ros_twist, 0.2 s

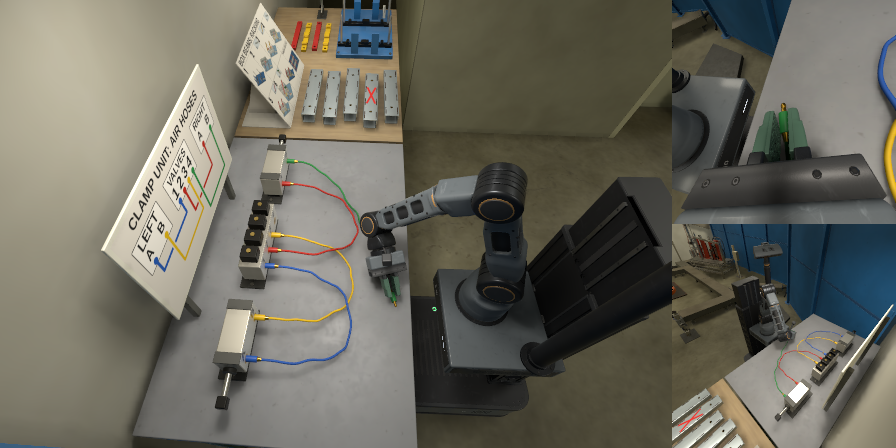R 346 37 23, -24 82 -51, 96 28 0, 13. Base. Camera 467 439 924, 4 -57 -82, -100 -4 -2

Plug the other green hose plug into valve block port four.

twist: {linear: {x: 0.007, y: -0.002, z: 0.021}, angular: {x: -0.03, y: -0.09, z: -0.07}}
gripper: {position: 0.000}
cmd_vel: {linear: {x: 0.000, y: 0.000}, angular: {z: 0.00}}
